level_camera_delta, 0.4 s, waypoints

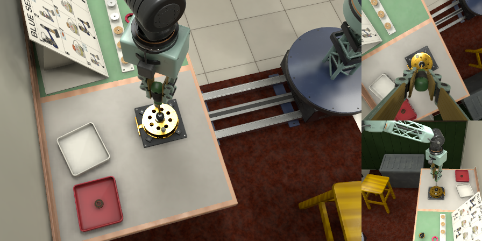R -32 843 439, 0 100 0, 93 0 -36, 29. Camera 1050, 3 92 39, 100 -3 0

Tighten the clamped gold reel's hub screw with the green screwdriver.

R500503501500577500472
